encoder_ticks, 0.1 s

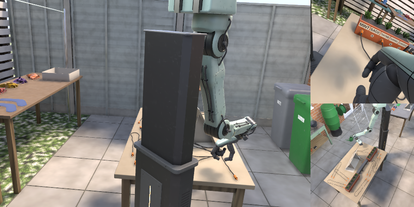R joints -5 13 71 28 -107 -112, 440 106 63, -10 -11 -99, -54 84 -4, 11, tips 22 35 129, 24 78 131, 8 53 89, -13 48 79. Torso joints 832. Base. Camera -731 -655 803, 62 73 -30, 77 -63 5
1995,2201,2861,2367,826,771,11,22,35,129,24,78,131,8,53,89,-13,48,79,832,0,0,2048

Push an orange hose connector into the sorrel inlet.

2039,2254,2753,2295,802,607,11,22,35,129,24,78,131,8,53,89,-13,48,79,832,0,0,2048
